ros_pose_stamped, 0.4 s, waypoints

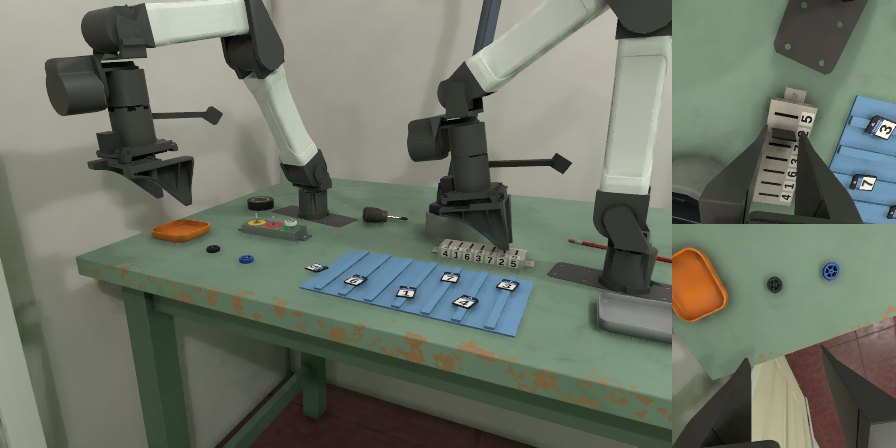R 399 -296 118, -6 -1 -100, -1 100 -1, 75. L 70 128 35, -3 17 -98, 98 21 0, 35. Camera 808 373 298, -74 -60 -30, -63 78 -2
right_pose: {position: {x: 0.3993, y: -0.2962, z: 0.1181}, orientation: {x: 0.005, y: -1.000, z: 0.004, w: 0.029}}
right_gripper: {position: 0.0750}
left_pose: {position: {x: 0.0697, y: 0.1280, z: 0.0353}, orientation: {x: -0.628, y: -0.773, z: -0.057, w: 0.067}}
left_gripper: {position: 0.0345}

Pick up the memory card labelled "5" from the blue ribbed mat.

right_pose: {position: {x: 0.3960, y: -0.2915, z: 0.1161}, orientation: {x: 0.024, y: -0.999, z: 0.004, w: 0.031}}
right_gripper: {position: 0.0545}
left_pose: {position: {x: 0.0695, y: 0.1303, z: 0.0391}, orientation: {x: -0.628, y: -0.773, z: -0.056, w: 0.066}}
left_gripper: {position: 0.0347}
